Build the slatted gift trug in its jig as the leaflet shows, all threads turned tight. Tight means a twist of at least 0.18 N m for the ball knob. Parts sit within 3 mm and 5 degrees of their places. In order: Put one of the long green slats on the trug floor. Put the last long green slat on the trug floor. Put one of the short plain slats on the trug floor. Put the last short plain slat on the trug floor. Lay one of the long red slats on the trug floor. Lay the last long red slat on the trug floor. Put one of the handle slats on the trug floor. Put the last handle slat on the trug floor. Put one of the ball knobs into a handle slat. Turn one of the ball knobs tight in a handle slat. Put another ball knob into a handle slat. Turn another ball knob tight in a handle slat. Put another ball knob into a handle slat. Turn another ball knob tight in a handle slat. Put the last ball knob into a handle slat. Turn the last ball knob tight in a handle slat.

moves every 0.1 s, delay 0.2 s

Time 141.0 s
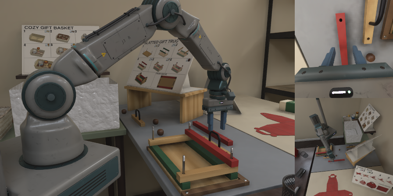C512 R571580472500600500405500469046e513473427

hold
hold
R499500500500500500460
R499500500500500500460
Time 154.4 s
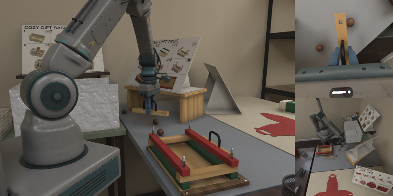C512 R505565493500600501457501410021e488450428

R522490451500471501500
R522489451500473501500
R521490452500476500500
R518491459500481500500
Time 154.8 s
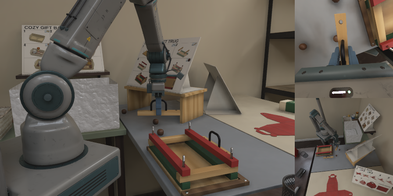C512 R514561473500600500499500400021e490444411

R514493468500486500500
R508496482499493500500
hold
R500500500
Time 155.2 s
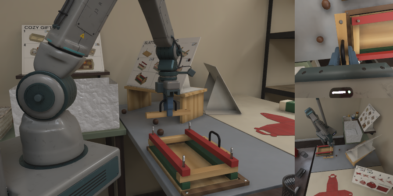C512 R521557455500600501527501404021e488441398

R500500500500500500500
hold
hold
R501501492
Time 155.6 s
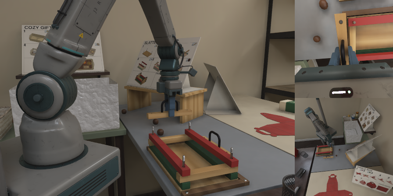C512 R522557454500600500529500404021e488440397

R502503484
R502504480
R502505483
R502505488
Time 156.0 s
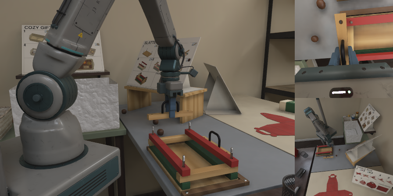C512 R522558451500600500529500404021e487440396

R501505494
R500505498
R499506500
R499507500
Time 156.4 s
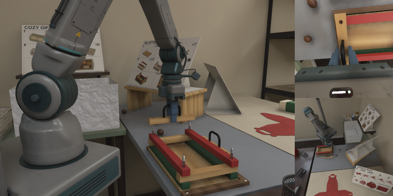C512 R523560445500600500529500404021e487440394

R500507500
R500505500
R500502500
hold
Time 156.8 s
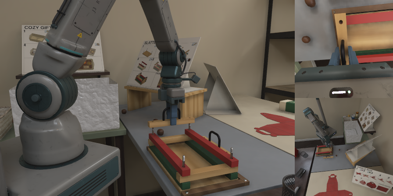C512 R523563445500600500529500404021e489441395

hold
R500502499503500499500
R500504499505500498500
R499506498
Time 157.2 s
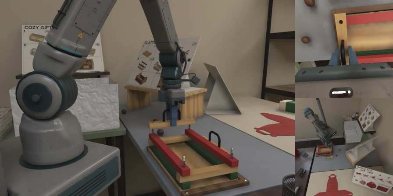C512 R523563445500600500529500404021e489441395

R500507499
R500507500498500500500
R501504500496500499500
hold
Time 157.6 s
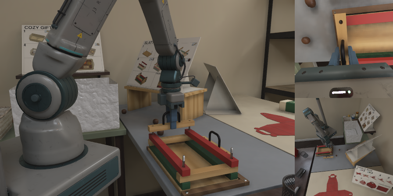C512 R523566445502600504529504404021e490441394

R500500500
R500500500
hold
hold
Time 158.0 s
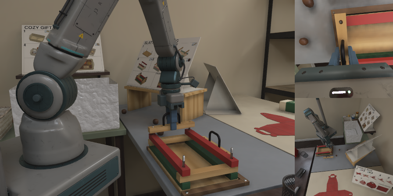C512 R523567445503600501529500404021e490442396

R500502500499500501500
R500504500499500503500
R500507500
R500507500
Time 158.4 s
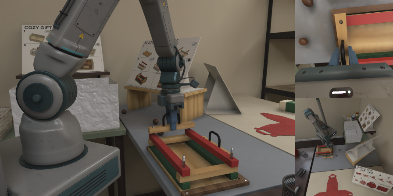C512 R523567445502600500529500404021e491442396

R499505500
hold
hold
R500501500500500500519
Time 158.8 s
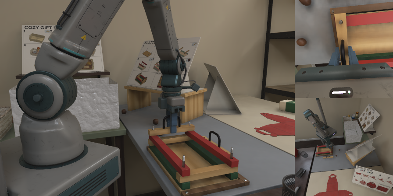C512 R523569445500600500529500404021e494444397

hold
hold
hold
R500490500
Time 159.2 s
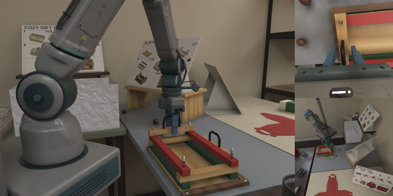C512 R523570445500600500529500404040e494444397

R500475500
R501460500500502500500
R503452500500505500500
R511459500500513500500
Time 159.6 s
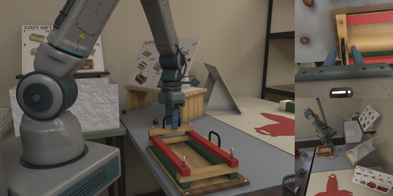C512 R523563445500600500529500404040e491442395

R523477500500522500500e498499497
R531494501500529501506
R533503501500531501500
R529507501500531500500
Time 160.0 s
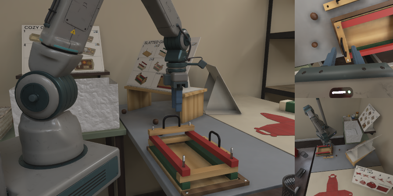C512 R529549445501600500507500400040e482437392

R526509500499531499500
R525510500499531500500
R526510500500531500500
R525510500500531499500
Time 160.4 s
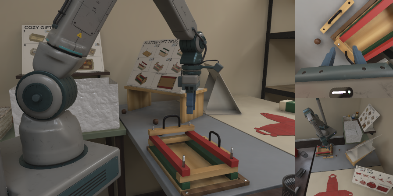C512 R541552445500600500462500407046e490441395

R525511500500531499500
R526512501500530500500
R527515500500530500500
R525519500500529500500
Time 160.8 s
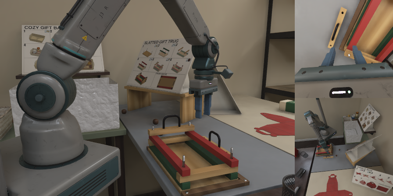C512 R551557445500600500426500433046e496446399

R520522501500526499500
R513519500500519499500
R506510500
R501502500500502500500
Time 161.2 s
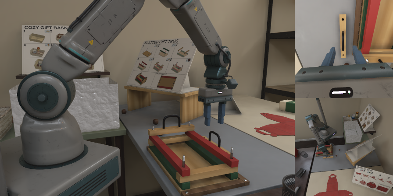C512 R561564446500600500406500466046e504452404

R500499500
R500500500
R500508500
R498521499
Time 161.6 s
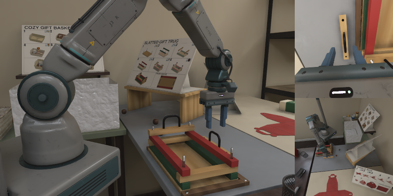C512 R562566446500600500404500471046e505454405

R498532499
R498537499
R499534499
R499527499
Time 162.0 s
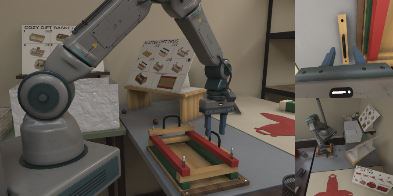C512 R561575445500600500404500470046e508457406

R499517500
R499508500
hold
hold
